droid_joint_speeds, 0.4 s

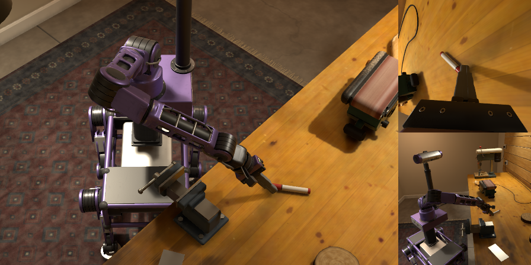R joints -161 -60 -109 107 -56 25 -120, 459 398 21, 9 66 -75, 21 -75 -63, 0. Torso joints 61. Camera 1358 86 1404, -63 6 -78, 4 100 4

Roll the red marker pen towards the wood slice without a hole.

[0.01, 0.01, 0.03, 0.00, 0.02, 0.02, 0.00, 1.00, 0.000]
